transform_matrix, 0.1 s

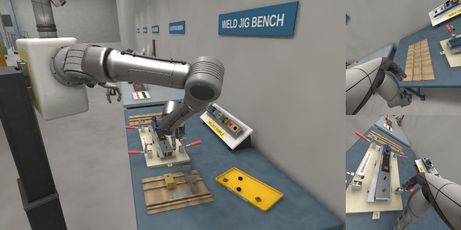R 489 -200 124, 1 0 -100, 82 58 0, 99, tips 9 -6 133, 25 108 135, 7 109 135, -11 43 71. L 493 500 187, 0 0 -100, -100 -8 0, 50, tips 13 -18 134, 26 -83 136, 7 -84 136, -11 -44 71. Base. Camera -136 -964 649, 58 73 -36, 77 -63 -3
right matrix: -0.578 0.816 0.006 0.489 0.816 0.578 -0.004 -0.200 -0.007 0.002 -1.000 0.124; gripper: 0.099; thumb: 0.009 -0.006 0.133; index: 0.025 0.108 0.135; middle: 0.007 0.109 0.135; ring: -0.011 0.043 0.071
left matrix: 0.084 -0.996 0.000 0.493 -0.996 -0.084 -0.002 0.500 0.002 0.001 -1.000 0.187; gripper: 0.050; thumb: 0.013 -0.018 0.134; index: 0.026 -0.083 0.136; middle: 0.007 -0.084 0.136; ring: -0.011 -0.044 0.071
base: 0.000 0.000 0.000

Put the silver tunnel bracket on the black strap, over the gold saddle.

right matrix: -0.723 0.691 -0.003 0.474 0.691 0.723 -0.002 -0.253 0.001 -0.003 -1.000 0.118; thumb: 0.009 -0.007 0.133; index: 0.025 0.109 0.136; ring: -0.011 0.043 0.072
left matrix: 0.084 -0.996 -0.001 0.493 -0.996 -0.084 -0.001 0.500 0.001 0.001 -1.000 0.186; ring: -0.010 -0.043 0.071
